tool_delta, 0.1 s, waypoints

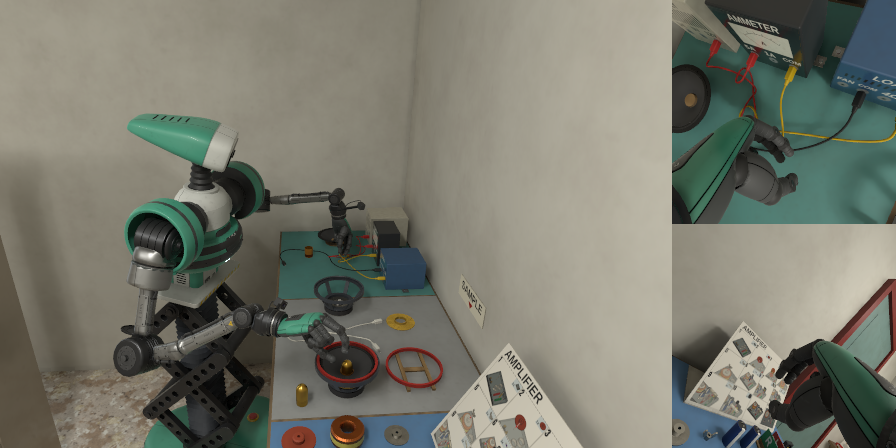R 17 649 822, 69 63 -36, 64 -76 -10, 29, tips 15 25 124, 23 68 125, 6 69 126, -10 40 66, -21 39 59. L 42 790 1622, -16 83 -54, -41 -55 -73, 21, tips 15 -29 124, 24 -65 125, 7 -65 125, -10 -40 66, -22 -40 59. Base. Camera 886, 1 38 92, 100 -2 0

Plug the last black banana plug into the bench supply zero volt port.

R500500500500500500501t500500500i500500500m500500500l500500500 L464501492501490513501t500501500i500500500m500500500r500500500l500500500 B500500500
